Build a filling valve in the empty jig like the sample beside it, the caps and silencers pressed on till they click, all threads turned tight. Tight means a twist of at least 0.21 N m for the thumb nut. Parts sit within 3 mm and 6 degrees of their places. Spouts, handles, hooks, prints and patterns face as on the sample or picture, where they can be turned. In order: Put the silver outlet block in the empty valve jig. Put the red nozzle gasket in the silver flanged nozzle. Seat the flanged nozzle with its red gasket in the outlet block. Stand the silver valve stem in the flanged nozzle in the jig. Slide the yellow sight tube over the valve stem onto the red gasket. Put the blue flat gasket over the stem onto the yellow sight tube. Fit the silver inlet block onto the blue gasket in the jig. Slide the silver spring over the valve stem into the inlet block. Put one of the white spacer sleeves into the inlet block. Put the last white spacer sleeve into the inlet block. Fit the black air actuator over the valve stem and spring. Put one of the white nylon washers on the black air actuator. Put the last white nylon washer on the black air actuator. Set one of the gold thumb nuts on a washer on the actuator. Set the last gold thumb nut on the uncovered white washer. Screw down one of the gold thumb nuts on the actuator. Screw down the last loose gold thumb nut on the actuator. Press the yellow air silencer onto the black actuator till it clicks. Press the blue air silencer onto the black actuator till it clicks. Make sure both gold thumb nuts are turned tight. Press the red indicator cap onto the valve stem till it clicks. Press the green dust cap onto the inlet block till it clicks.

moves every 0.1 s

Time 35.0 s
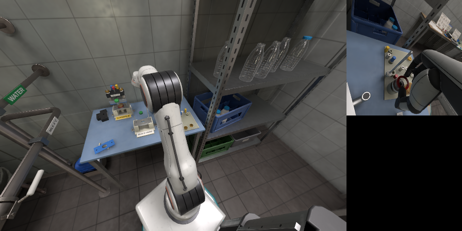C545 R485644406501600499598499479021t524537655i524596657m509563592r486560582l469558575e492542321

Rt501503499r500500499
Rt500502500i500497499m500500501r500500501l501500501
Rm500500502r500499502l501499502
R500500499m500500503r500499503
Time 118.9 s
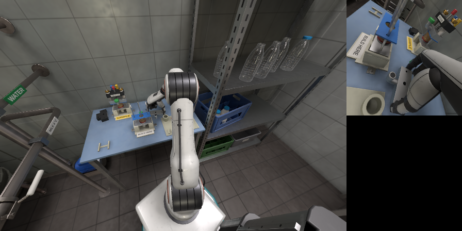C545 R465658421501600500400501503077t521501677i521634680m509564589r486560580l469559572e506547333

R500500498
R500498499
hold
R500497499500500500500
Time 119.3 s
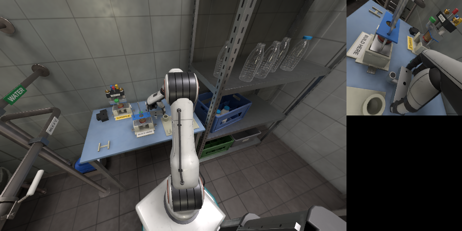C545 R465658421501600500400501502077t521501677i521634680m509564589r486560580l469559572e506548333

hold
R501500499t501528500i501477502
Rt500506501i500495501
R501500499t500499500i500500501
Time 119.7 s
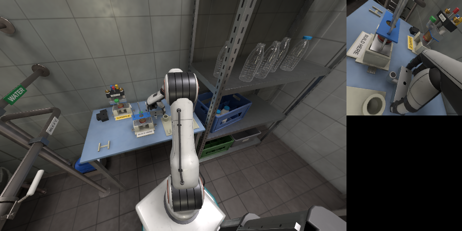C545 R465658421502600500400502502079t521500677i521636679m509564589r486560580l469559572e506548333

Rt500498500i500500501
Rt500498500i500500501
Rt500498500i500499500
Rt500498500i501500500
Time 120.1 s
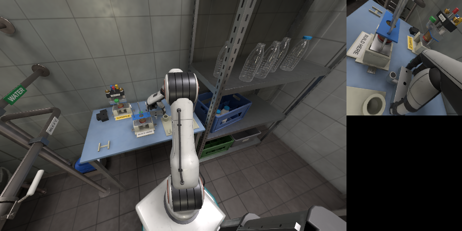C545 R465658421501600500400501502083t521497677i521638679m509564589r486560580l469559572e506548333

Ri500501500
hold
hold
R500499499
Ri500499500
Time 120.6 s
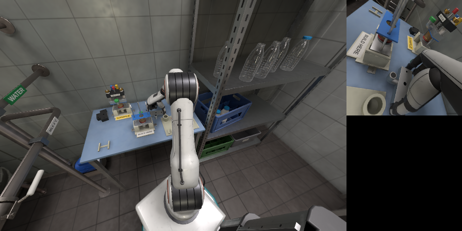C545 R465659421501600500400501502084t521496677i521639679m509564589r486560580l469559572e506548334

Ri500498500r501500500l499500500
Ri500499500
R500499499499500500500
R500498501494498500500t500496500i500503499m500499506r499498505l502498503
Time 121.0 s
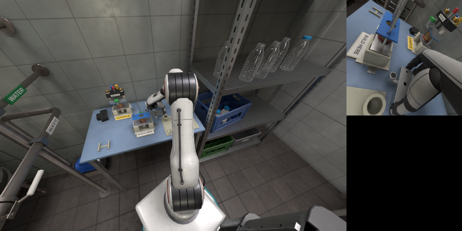C545 R465658421501600498400501502084t521496677i521638679m509564589r487560580l468559572e506548334

R500498502489496499500t500495500i500504499m500499508l501499504
R500499503485495499500m500500508r499496506l501498508
R499500503483494500500t501498500m500500508r500499508l500499505
R499501504483494500500i500501500m500499507
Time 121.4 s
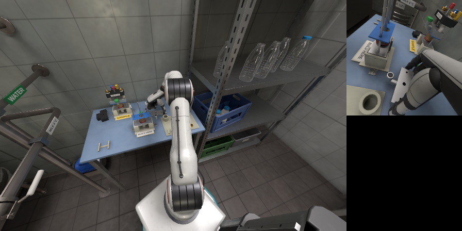C545 R464658422503597476400501493091t521490677i521642678m509563601r486556590l469557580e505559345

R499502504483494499500m500499506r500501505l500500502
R499502503483495499500l501500502
R499502502485496499500r500500502l501500502
R499501500492497500500l501500502
